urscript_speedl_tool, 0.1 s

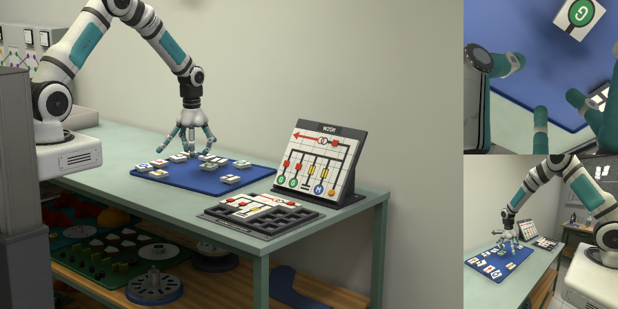R -135 618 2245, 0 100 0, 59 0 -81, 61, tips 0 -39 146, 111 -36 131, 23 31 147, -23 31 147, -111 -36 131. Base. Camera 1574, 0 27 96, 100 1 0

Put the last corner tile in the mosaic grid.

speedl(in_tool([0.060, -0.234, 0.004, 0.01, 0.02, 0.13]), a=5)
rq_move(157)
set_thumb([0.000, 0.000, 0.000])
set_index([0.000, 0.000, 0.000])
set_middle([0.000, 0.000, 0.000])
set_ring([0.000, 0.000, 0.000])
set_little([0.000, 0.000, 0.000])
set_base([0.000, 0.000, 0.00])
